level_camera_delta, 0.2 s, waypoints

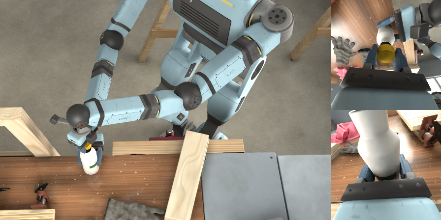R -237 1529 768, 4 12 -99, -100 0 -4, 56. L -238 1399 773, 0 100 0, 52 0 85, 40. Camera 1590, 2 84 55, 100 -3 0

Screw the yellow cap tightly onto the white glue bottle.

R500500500500500500490 L501515498500500500461
